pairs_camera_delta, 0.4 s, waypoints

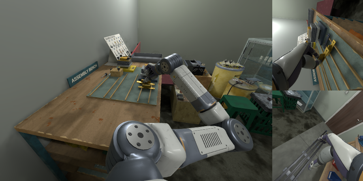R 570 250 130, 0 85 52, 99 -6 10, 96, tips 15 -12 123, 21 106 124, 4 106 125, -13 107 122, -28 104 102. L 51 -61 662, -66 51 55, -24 56 -80, 0, tips 17 -40 124, 18 -54 126, 6 -45 63, -10 -43 56, -22 -42 51. Base. Head 83 31. Camera 391, 0 -85 -52

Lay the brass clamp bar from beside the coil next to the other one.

R: position x=+0 y=+0 z=+0 | L: position x=-1 y=+22 z=+7 rotation rx=+0.1 ry=-1.0 rz=-0.6 thumb thumb_x=+3 thumb_y=-13 thumb_z=-5 index index_x=+1 index_y=+14 index_z=-6 middle middle_x=+0 middle_y=+0 middle_z=+1 ring ring_x=+0 ring_y=+0 ring_z=+0 little little_x=+0 little_y=+0 little_z=+0 | base forward=+0 left=+0 turn_left=+0.0
